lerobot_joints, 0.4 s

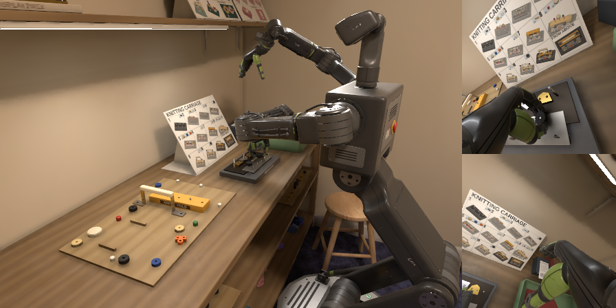R joints 113 35 -78 82 -102 93 -135, 562 -179 385, 0 0 -100, 100 0 0, 96, tips 15 -12 123, 21 106 124, 4 106 125, -13 107 122, -28 104 102. L joints 78 -6 -92 85 45 -105 115, 460 -91 51, -1 0 -100, -88 -47 1, 18, tips 15 -30 124, 23 -63 125, 6 -63 125, -10 -40 63, -21 -39 57. Torso joints 372. Base. Camera -219 1031 574, 56 -74 -37, -80 -59 -1
{"right_j1.pos": 113.4, "right_j2.pos": 35.3, "right_j3.pos": -77.6, "right_j4.pos": 82.3, "right_j5.pos": -101.6, "right_j6.pos": 92.8, "right_j7.pos": -134.5, "right_grip.pos": 100, "right_thumb_x.pos": 15.0, "right_thumb_y.pos": -12.0, "right_thumb_z.pos": 123.1, "right_index_x.pos": 21.1, "right_index_y.pos": 105.6, "right_index_z.pos": 124.2, "right_middle_x.pos": 4.0, "right_middle_y.pos": 106.3, "right_middle_z.pos": 125.3, "right_ring_x.pos": -12.5, "right_ring_y.pos": 106.7, "right_ring_z.pos": 121.6, "right_little_x.pos": -28.1, "right_little_y.pos": 104.4, "right_little_z.pos": 102.2, "left_j1.pos": 77.6, "left_j2.pos": -5.6, "left_j3.pos": -92.1, "left_j4.pos": 85.1, "left_j5.pos": 45.0, "left_j6.pos": -105.4, "left_j7.pos": 114.9, "left_grip.pos": 19, "left_thumb_x.pos": 15.4, "left_thumb_y.pos": -29.6, "left_thumb_z.pos": 123.8, "left_index_x.pos": 23.3, "left_index_y.pos": -62.7, "left_index_z.pos": 124.9, "left_middle_x.pos": 6.0, "left_middle_y.pos": -63.2, "left_middle_z.pos": 124.8, "left_ring_x.pos": -9.5, "left_ring_y.pos": -40.2, "left_ring_z.pos": 63.1, "left_little_x.pos": -20.8, "left_little_y.pos": -39.2, "left_little_z.pos": 56.7, "t1.pos": 372.0, "forward.pos": 0.0, "left.pos": 0.0, "turn_left.pos": 0.0}

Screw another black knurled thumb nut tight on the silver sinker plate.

{"right_j1.pos": 113.5, "right_j2.pos": 35.3, "right_j3.pos": -77.6, "right_j4.pos": 82.2, "right_j5.pos": -101.6, "right_j6.pos": 92.9, "right_j7.pos": -134.5, "right_grip.pos": 100, "right_thumb_x.pos": 14.9, "right_thumb_y.pos": -12.0, "right_thumb_z.pos": 123.1, "right_index_x.pos": 21.1, "right_index_y.pos": 105.6, "right_index_z.pos": 124.2, "right_middle_x.pos": 3.9, "right_middle_y.pos": 106.3, "right_middle_z.pos": 125.3, "right_ring_x.pos": -12.6, "right_ring_y.pos": 106.7, "right_ring_z.pos": 121.6, "right_little_x.pos": -28.2, "right_little_y.pos": 104.3, "right_little_z.pos": 102.2, "left_j1.pos": 80.5, "left_j2.pos": 3.7, "left_j3.pos": -95.0, "left_j4.pos": 96.5, "left_j5.pos": 43.2, "left_j6.pos": -88.4, "left_j7.pos": 95.6, "left_grip.pos": 4, "left_thumb_x.pos": 17.4, "left_thumb_y.pos": -58.5, "left_thumb_z.pos": 112.9, "left_index_x.pos": 21.1, "left_index_y.pos": -48.7, "left_index_z.pos": 119.8, "left_middle_x.pos": 5.0, "left_middle_y.pos": -48.2, "left_middle_z.pos": 118.8, "left_ring_x.pos": -9.5, "left_ring_y.pos": -40.2, "left_ring_z.pos": 58.3, "left_little_x.pos": -20.7, "left_little_y.pos": -39.8, "left_little_z.pos": 53.3, "t1.pos": 371.7, "forward.pos": 0.0, "left.pos": 0.0, "turn_left.pos": 0.0}
